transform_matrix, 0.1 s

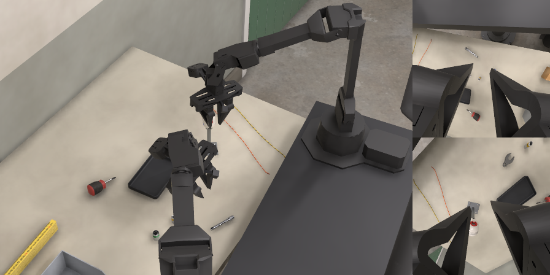R 374 -287 940, 3 11 -99, 47 87 11, 31. L 278 -23 985, -17 -20 -96, 17 96 -23, 27. Camera -194 933 2268, 30 -63 -72, -90 -44 0
right matrix: -0.881 0.472 0.029 0.374 0.472 0.875 0.109 -0.287 0.026 0.110 -0.994 0.940; gripper: 0.031
left matrix: -0.970 0.169 -0.173 0.278 0.203 0.958 -0.203 -0.023 0.131 -0.233 -0.964 0.985; gripper: 0.027

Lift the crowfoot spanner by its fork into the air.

right matrix: -0.749 0.662 0.025 0.385 0.660 0.742 0.122 -0.255 0.062 0.108 -0.992 0.910
left matrix: -0.942 0.186 -0.279 0.279 0.279 0.895 -0.349 -0.050 0.184 -0.407 -0.895 0.953
